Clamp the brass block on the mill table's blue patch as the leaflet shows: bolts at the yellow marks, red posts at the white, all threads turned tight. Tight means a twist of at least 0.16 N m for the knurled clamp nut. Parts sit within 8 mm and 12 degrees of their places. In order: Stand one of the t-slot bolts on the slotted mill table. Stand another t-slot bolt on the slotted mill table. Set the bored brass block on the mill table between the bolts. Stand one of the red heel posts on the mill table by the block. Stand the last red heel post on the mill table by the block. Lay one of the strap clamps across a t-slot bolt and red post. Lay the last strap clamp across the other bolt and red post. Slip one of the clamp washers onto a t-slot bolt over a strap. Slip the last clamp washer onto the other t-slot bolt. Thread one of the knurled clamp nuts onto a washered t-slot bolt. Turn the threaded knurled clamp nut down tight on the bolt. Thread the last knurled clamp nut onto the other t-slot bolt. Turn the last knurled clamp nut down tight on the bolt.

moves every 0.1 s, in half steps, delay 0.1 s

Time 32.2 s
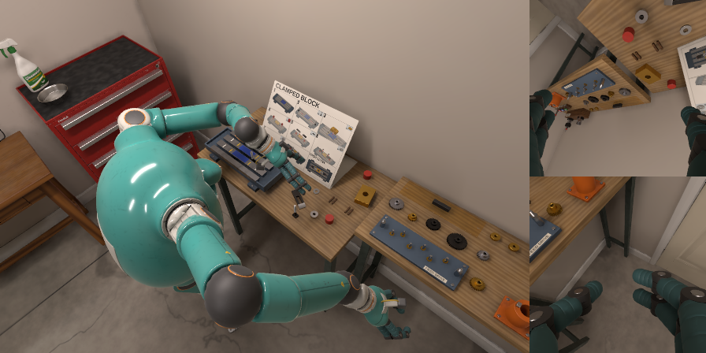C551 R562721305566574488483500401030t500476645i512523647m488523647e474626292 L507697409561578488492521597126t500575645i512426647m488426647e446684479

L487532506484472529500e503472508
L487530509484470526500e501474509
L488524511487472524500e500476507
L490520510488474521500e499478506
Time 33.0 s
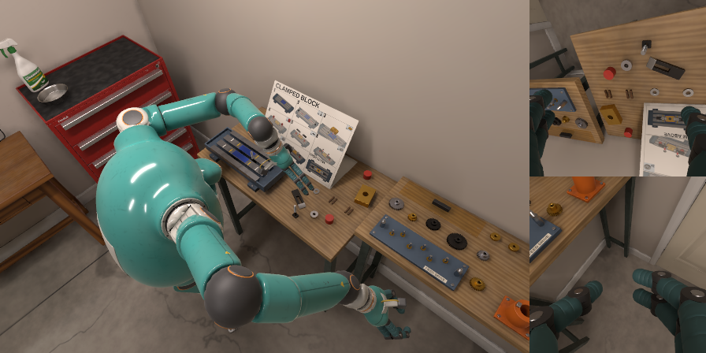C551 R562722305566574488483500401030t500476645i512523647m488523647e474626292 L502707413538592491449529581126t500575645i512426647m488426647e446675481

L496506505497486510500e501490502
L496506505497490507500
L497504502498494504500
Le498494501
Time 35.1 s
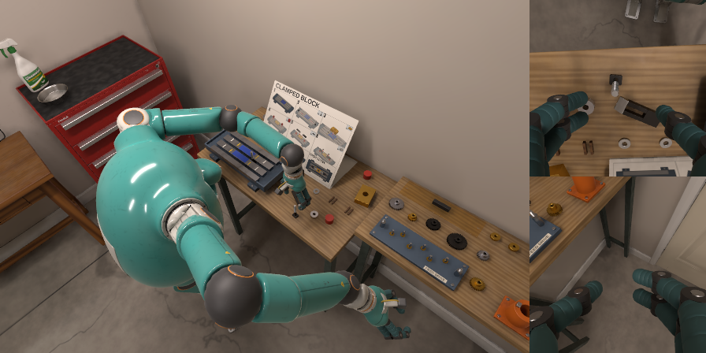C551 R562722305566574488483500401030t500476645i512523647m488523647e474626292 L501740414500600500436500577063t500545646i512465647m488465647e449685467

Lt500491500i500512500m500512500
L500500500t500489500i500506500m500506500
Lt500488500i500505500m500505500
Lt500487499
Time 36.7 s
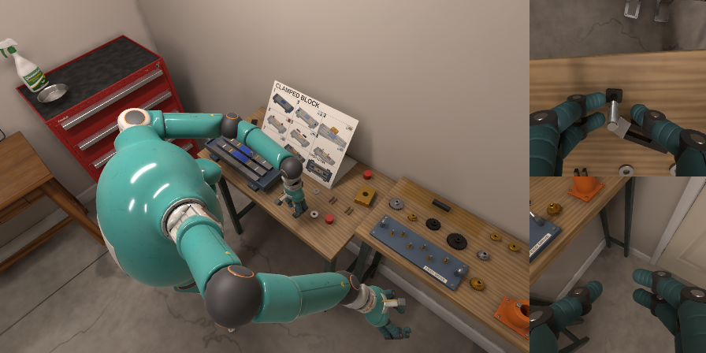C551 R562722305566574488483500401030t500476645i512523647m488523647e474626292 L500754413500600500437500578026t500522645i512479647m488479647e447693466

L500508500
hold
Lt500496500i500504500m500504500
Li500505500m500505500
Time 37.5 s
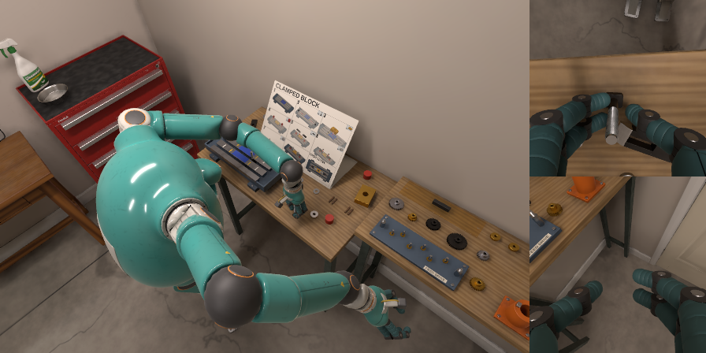C551 R562722305566574488483500401030t500476645i512523647m488523647e474626292 L500755413500600500437500578012t500515645i512486647m488486647e447693466

Lt500495500i500505500m500505500
Lt500495500i500505500m500505500
Lt500495500i500505500m500505500
Lt500495500i500506500m500506500
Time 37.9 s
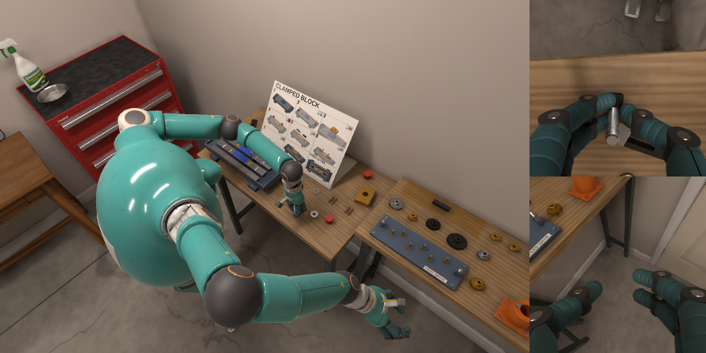C551 R562722305566574488483500401030t500476645i512523647m488523647e474626292 L500755413500600500437500578001t500509645i512491647m488492647e447693466

Lt500495498i500505498m500505498
Lt500484491i500513493m500513493
Lt500474482i500521487m500521487
Lt500474481i500521487m500521487
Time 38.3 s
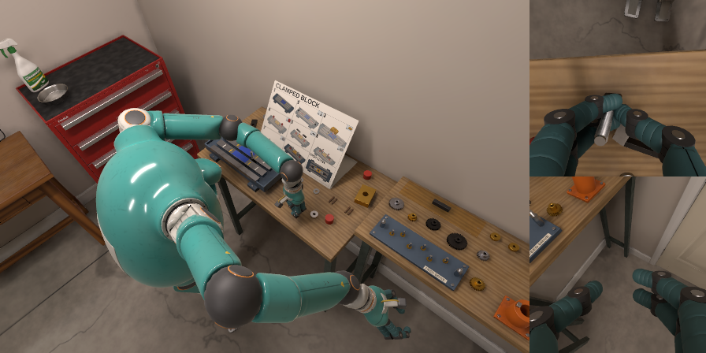C551 R562722305566574488483500401030t500476645i512523647m488523647e474626291 L500755413500600500437500578000t500502642i512498644m488498644e447694466

Lt500476483i500520488
L500498500i500519489
L498484501t500478485
L495466506e503478518
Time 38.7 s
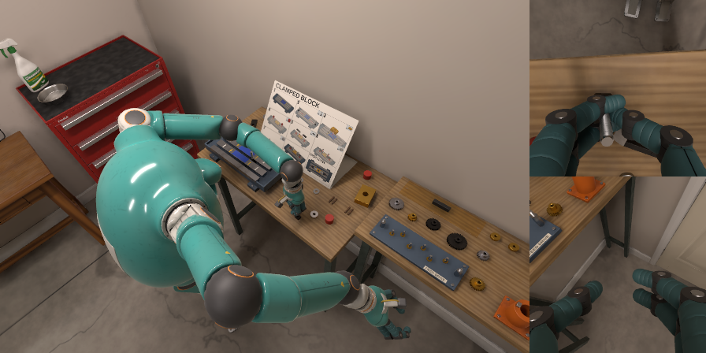C551 R562722305566574488483500401030t500476645i512523647m488523647e474626292 L499754413500600500437500578000t500499641i512499643m488499643e447693466

L476450525
L453442548
L439446563
L432456570500498500500
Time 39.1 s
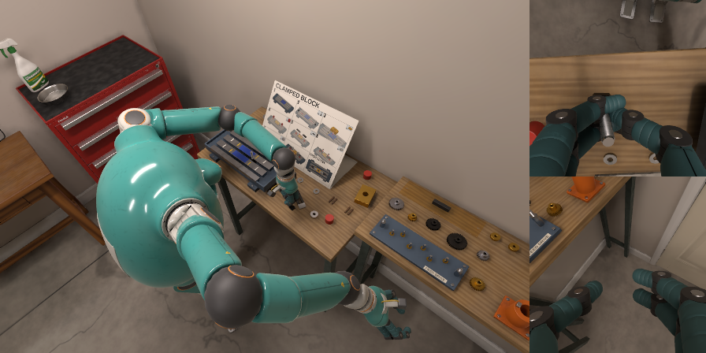C551 R562722305566574489483500401030t500476645i512523647m488523647e474626292 L491743422501600500437501578000t500499641i512500643m488499643e444689480

L427462574
L427466576
L428472575500498503500
L428474578
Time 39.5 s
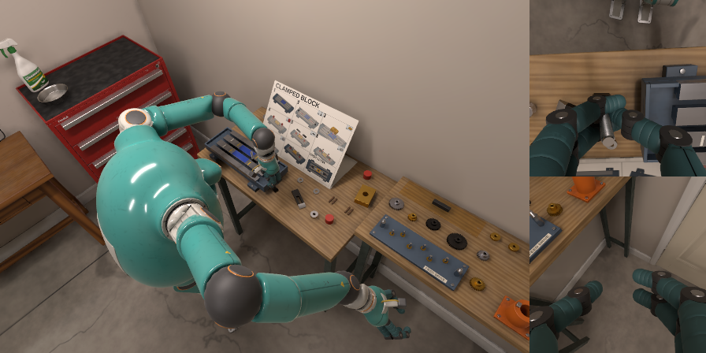C551 R562722305566574489483500401030t500476645i512523647m488523647e474626292 L475736438501600500436501577000t500499641i512500643m488499643e433687499

L427476581
L429480582
L430484581500498503500
L432486585e407478563
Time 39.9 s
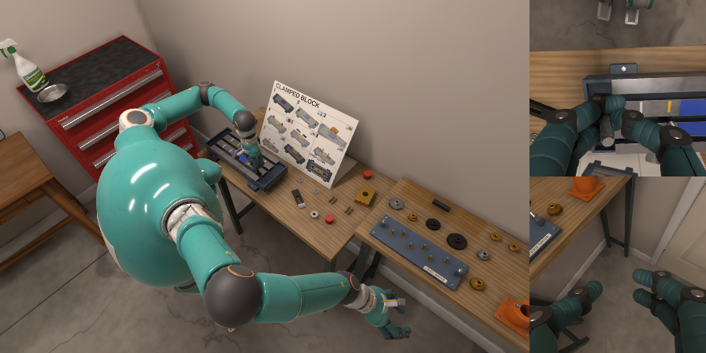C551 R562722305566574489483500401030t500476645i512523647m488523647e474626292 L460731455501600499436501576000t500499641i512500643m488499643e416685514

L434492586501498502500
L435496588500498500500
L436500590500496500500
L437502591
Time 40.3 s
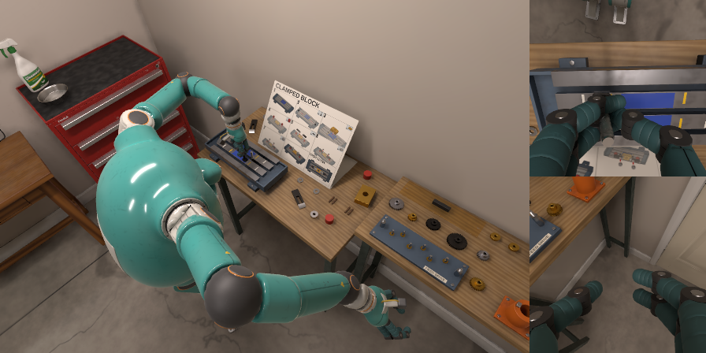C551 R562722305566574489483500401030t500476645i512523647m488523647e474626291 L446730474501600500434501575000t500499641i512500643m488499643e392681526

L440504592501498502500
L440504592501496502500
L440504592
L440504592500496500500
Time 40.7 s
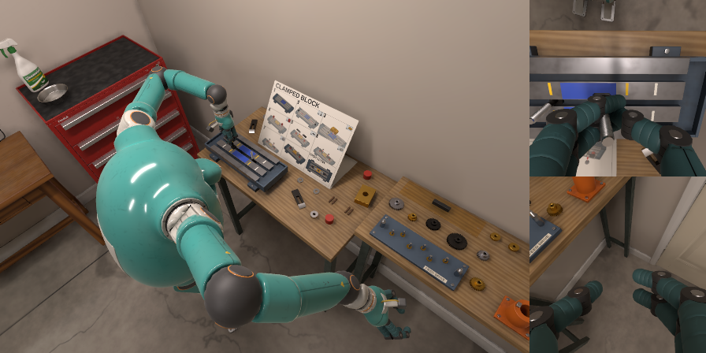C551 R562722305566574489483500401030t500476645i512523647m488523647e474626291 L433731494500600500433500574000t500499641i512500643m488499643e367673529

L440504592500496500500
L440508589500496500500
L446522583501496502500
L455534571501496502500
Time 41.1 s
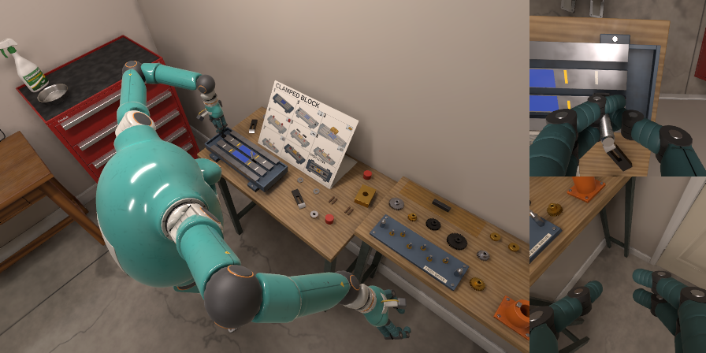C551 R562721305566574489483500401030t500476645i512523647m488523647e474626291 L420733513500600500430500572000t500499641i512500643m488499643e348664525

L472538544500496500500
L488530518
L498518504
hold
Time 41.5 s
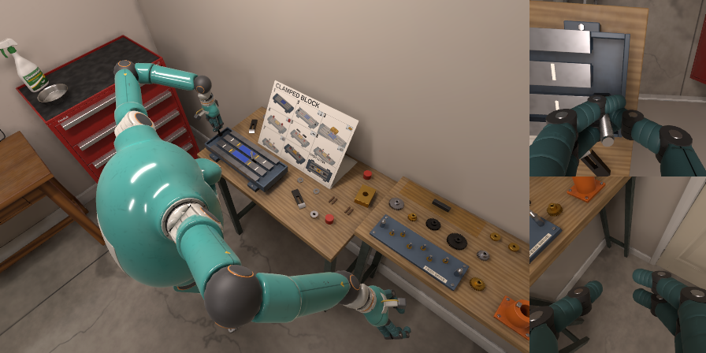C551 R562722305566574489483500401030t500476645i512523647m488523647e474626291 L417740519500600500429500571000t500499641i512500643m488499643e344663524

hold
L499500498
hold
hold
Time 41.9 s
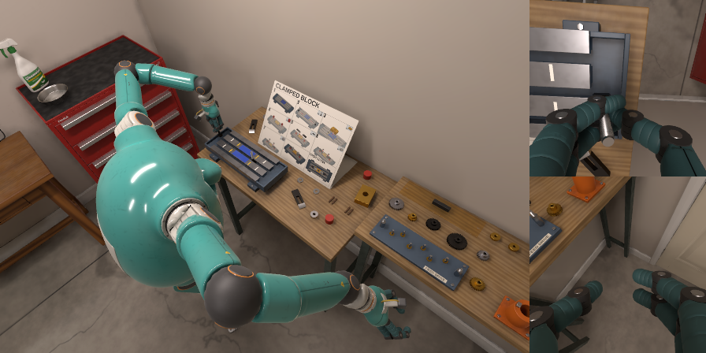C551 R562722305566574488483500401030t500476645i512523647m488523647e474626292 L417740518500600500429500570000t500499641i512500643m488499643e344663524

hold
L502500499506502505500
L501500494513502511500
L501502492517504517500
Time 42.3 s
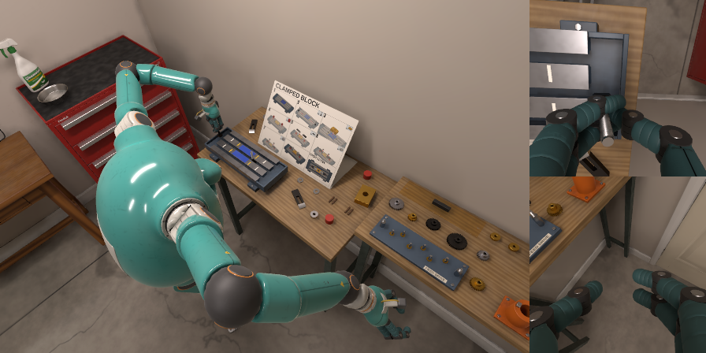C551 R562722305566574488483500401030t500476645i512523647m488523647e474626291 L417740518496600504430495571000t500499641i512500643m488499643e347665525

L501504492518504519500
L501512494515504514500
L501518494507502507500
L500518497504500502500
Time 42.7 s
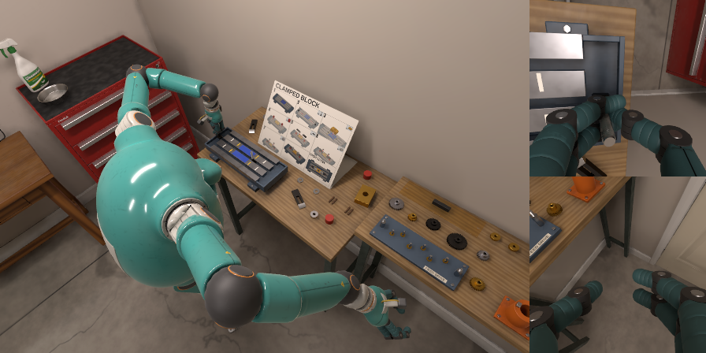C551 R562722305566574488483500401030t500476645i512523647m488523647e474626292 L417742517487598514433480571000t500499641i512500643m488499643e353671527

L500514497
L502508499500500500500
hold
hold
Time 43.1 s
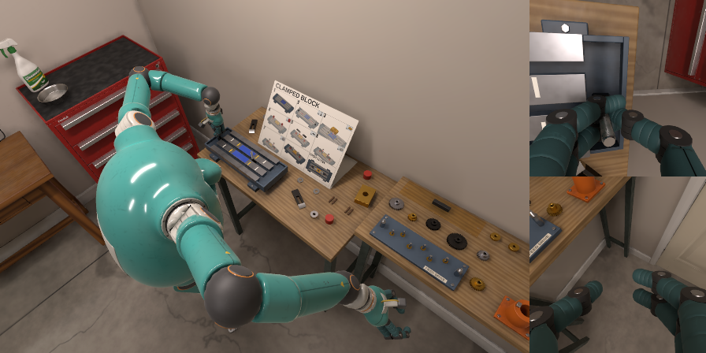C551 R562722305566574488483500401030t500476645i512523647m488523647e474626292 L417744517487598515433480571000t500499641i512500643m488499643e354673527

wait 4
L500500497503494500500
L503500493504490502500
L506500491503492500500
L509500491
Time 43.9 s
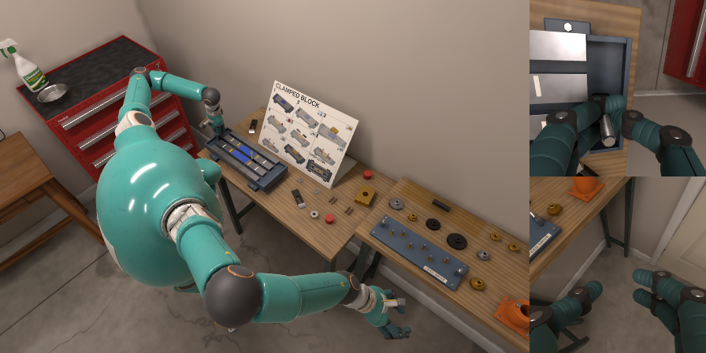C551 R562722305566574488483500401030t500476645i512523647m488523647e474626292 L417744516485598516430478568000t500499641i512500643m488499643e356674528

L510500490
L510500490
hold
hold
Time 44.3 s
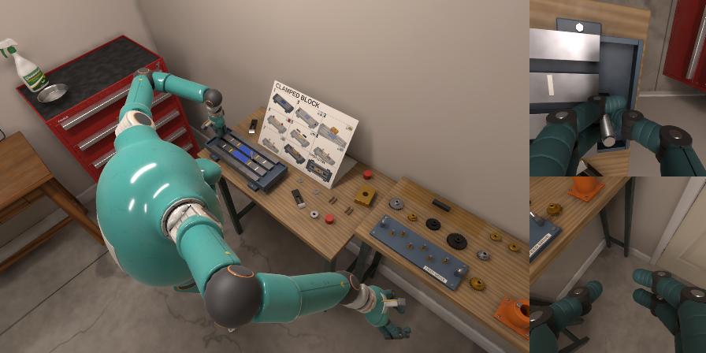C551 R562722305566574488483500401030t500476645i512523647m488523647e474626292 L419744514486598516429478567000t500499641i512500643m488499643e358676528

hold
hold
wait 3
L514498488
L526498474e535512505
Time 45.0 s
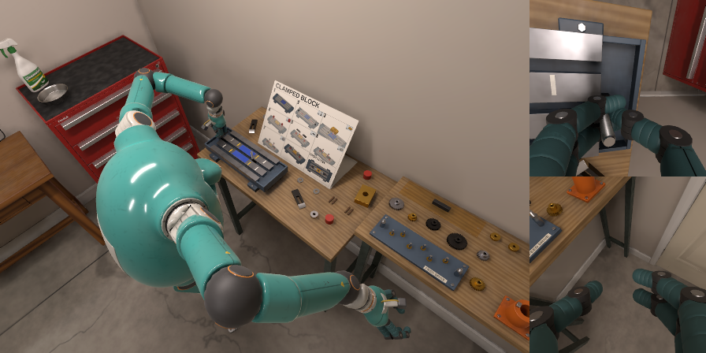C551 R562722305566574488483500401030t500476645i512523647m488523647e474626292 L419744514485598516429478567000t500499641i512500643m488499643e359676528

L539500462
L548500454
L552498449
L549498451
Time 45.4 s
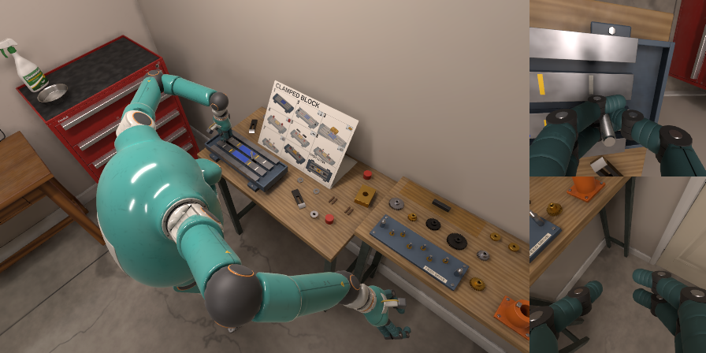C551 R562722305566574488483500401030t500476645i512523647m488523647e474626292 L428744505485598516429478567000t500499641i512500643m488499643e372682528

L538498463
L525496477
L512484489e522484499
L504470495e512462504
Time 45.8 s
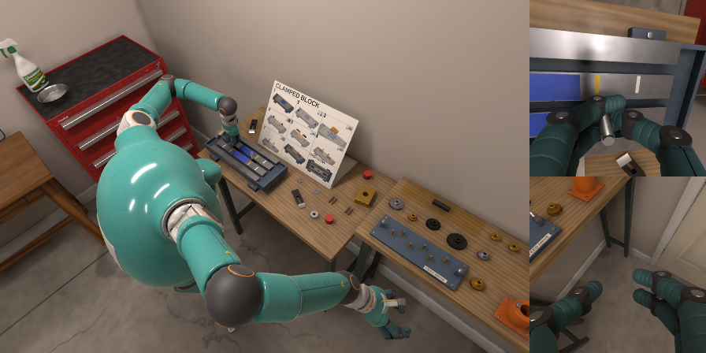C551 R562722305566574488483500401030t500476645i512523647m488523647e474626292 L435744498485598516429478567000t500499641i512500643m488499643e380684528

L502454499e505458504
L500448500500500500500e502456503
L500454500e502458503
L498468501e501468502
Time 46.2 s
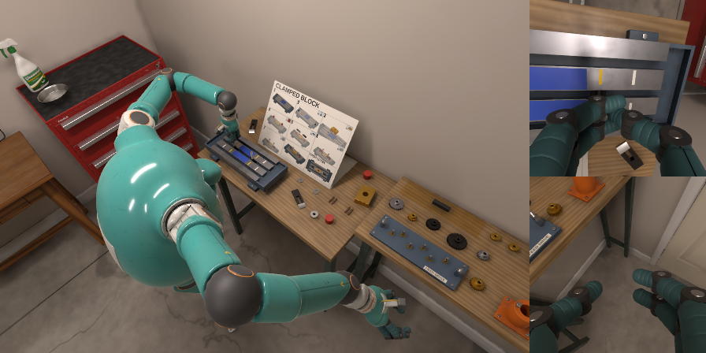C551 R562721305566574488483500401030t500476645i512523647m488523647e474626292 L436734498486598517429478567000t500499641i512500643m488499643e381674528

Le498484501
hold
L500500500
hold
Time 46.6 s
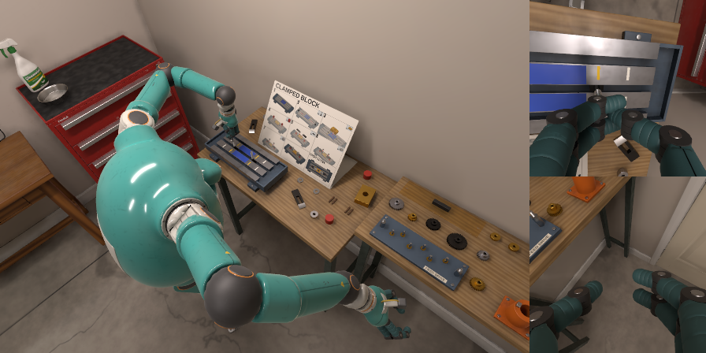C551 R562722305566574488483500401030t500476645i512523647m488523647e474626291 L435731498485598517429478567000t500499641i512500643m488500643e381672529

R500496500t500496500i500504500m500504500 L500498500t500480485i500517490m500518490
R501482504506506501500t500488500i500512500m500512500e498482514 L501486502503494498500t500489492i500508495m500509495
R500466514512514504500t500480500i500520500m500520500e496466530 L502470503505484494500t500510501i500490501m500491501
R503466532519522506500e506462540 L503464508506476488500t500524504i500478504m500478504
R504476551523526508500e513474535 L505466514507468485500t500525505i500478504m500478504
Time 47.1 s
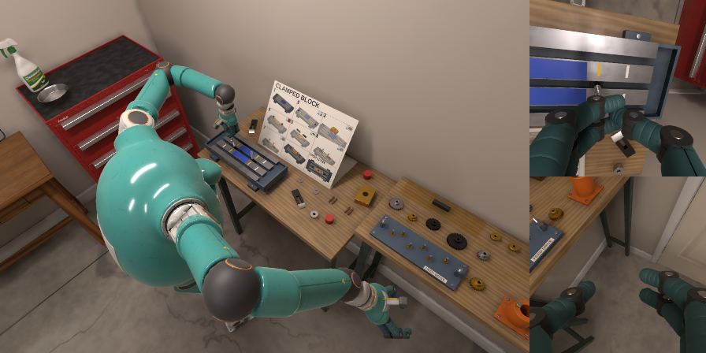C551 R562717307564576488476505403059t500461646i512537647m488537647e474621297 L436727499487598518424479561000t500502640i512496643m488496643e380670529

R503492564525530507500m500504499e519498516 L508470519508464484500m500484503
R503506569523530508500e525524497 L508480519507464485500t500507501
R504512575523530508500 L509480520506466484500
R505514580523532508500 L508484521506466484500i500499500
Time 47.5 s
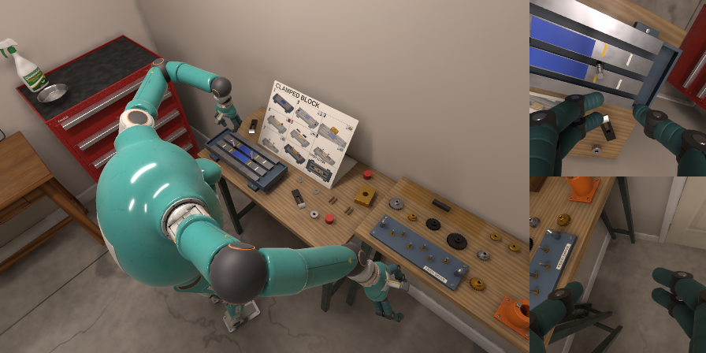C551 R563716321557582489455519413071t500455646i512543647m488543647e479624297 L437721502493598520409486538031t500525645i512477647m488477647e377667529

R505516583523532508500 L507486524507466483500t500499500i500500499m500500499
R506518584523532508500e554622462 L510488525506464481500
R507518586520532508500e562658470 L510490525504464482500
R508518590519532509500e570662499 L510490525503466483500
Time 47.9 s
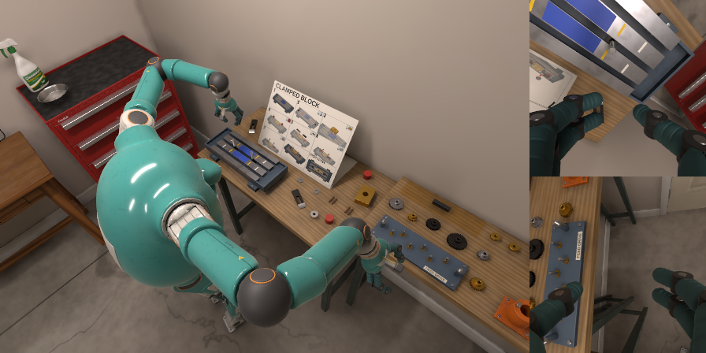C551 R563720339549587491434529430071t500455646i512543647m488544646e490649291 L440718508501597524401498512030t500524645i512477646m488477646e373665529

R506522591519534509500e570642536 L510492525503466483500
R506520599517534507500e567616560 L510490527503466480500
R506516599515534507500 L509488526503466480500
R502530596515534511500 L506500523500466483500
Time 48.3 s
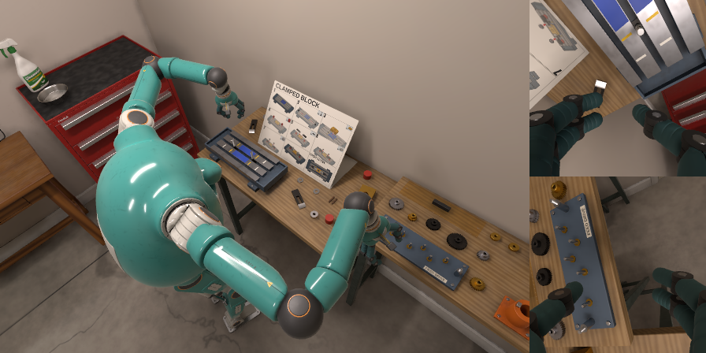C551 R565723359541591491418533454071t500455646i512543647m488544646e505675302 L442716513507596527401511487030t500524645i512477646m488477646e370664529

R506516599516534508500 L511486526501466480500
R505520597514534510500 L509490526501466480500
R506522599513536508500 L509490526501466480500
R506520599513536508500 L509490526501466480500
